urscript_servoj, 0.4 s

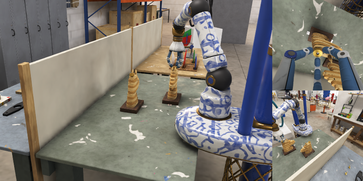R joints 39 25 -26 91 12 67 -148, 306 -406 227, 0 1 -100, 18 98 1, 32, tips 0 -23 146, 20 12 147, -21 12 146. Torso joints 576. Base. Camera 113 1154 627, 26 -90 -35, -96 -28 3
servoj([0.6842, 0.4446, -0.4612, 1.5902, 0.2113, 1.1675, -2.5798])
rq_move(198)
set_thumb([0.000, -0.023, 0.146])
set_index([0.020, 0.012, 0.147])
set_middle([-0.021, 0.012, 0.146])
set_torso([0.576])
set_base([0.000, 0.000, 0.0000])

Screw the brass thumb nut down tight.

servoj([0.6830, 0.4465, -0.4604, 1.6062, 0.2145, 1.1495, -2.5764])
rq_move(213)
set_thumb([0.000, -0.019, 0.146])
set_index([0.016, 0.009, 0.147])
set_middle([-0.017, 0.010, 0.146])
set_base([0.000, 0.000, -0.0001])
